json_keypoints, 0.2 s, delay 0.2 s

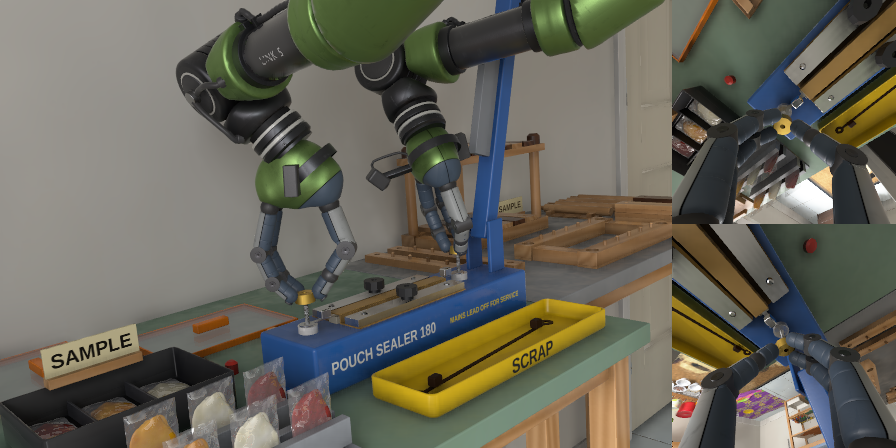R 462 -118 107, 0 -30 -96, 86 -48 15, 9, tips 0 -14 144, 12 11 146, -12 12 146. L 460 132 106, 3 2 -100, -76 -65 -4, 11, tips 0 15 145, 12 -11 146, -12 -14 146. Base. Camera -113 570 292, 75 -64 -17, -66 -75 -9
{"right": {"points": [461.2, -82.5, 221.6, 449.2, -111.2, 104.9, 473.8, -124.9, 109.2], "thumb": [0.0, -14.1, 144.2], "index": [11.5, 10.8, 146.1], "middle": [-11.5, 12.2, 145.7]}, "left": {"points": [457.1, 129.4, 225.9, 448.5, 122.1, 105.4, 472.2, 142.3, 106.5], "thumb": [0.0, 15.5, 144.6], "index": [11.5, -11.5, 146.2], "middle": [-11.5, -14.1, 146.1]}, "base": [0.0, 0.0, 0.000]}

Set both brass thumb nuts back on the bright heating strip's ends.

{"right": {"points": [464.3, -65.2, 215.6, 453.9, -111.3, 104.9, 470.9, -121.0, 109.1], "thumb": [0.0, -8.8, 142.3], "index": [11.5, 4.9, 144.0], "middle": [-11.5, 7.3, 143.7]}, "left": {"points": [457.4, 129.6, 225.9, 453.0, 125.9, 105.7, 468.2, 138.8, 106.3], "thumb": [0.0, 9.2, 142.4], "index": [11.5, -5.6, 144.2], "middle": [-11.5, -8.3, 144.1]}, "base": [0.2, 0.0, 0.000]}
